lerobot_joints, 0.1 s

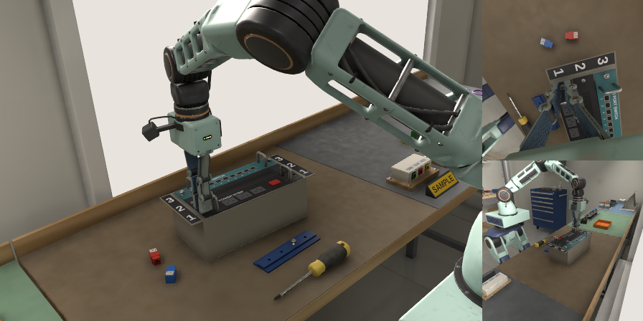R joints -47 51 -56 86 45 67 79, 574 120 132, 0 0 -100, 99 -10 0, 9. Torso joints 393. Base. Camera -154 602 639, 70 -57 -44, -65 -76 -6
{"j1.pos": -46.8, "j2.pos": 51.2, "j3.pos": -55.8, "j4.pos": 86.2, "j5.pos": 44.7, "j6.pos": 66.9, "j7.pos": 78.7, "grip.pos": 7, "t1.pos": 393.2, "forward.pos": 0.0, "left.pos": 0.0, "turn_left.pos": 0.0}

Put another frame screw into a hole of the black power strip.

{"j1.pos": -46.6, "j2.pos": 51.5, "j3.pos": -55.6, "j4.pos": 86.2, "j5.pos": 45.0, "j6.pos": 66.6, "j7.pos": 78.6, "grip.pos": 0, "t1.pos": 393.2, "forward.pos": 0.2, "left.pos": 0.0, "turn_left.pos": 0.0}
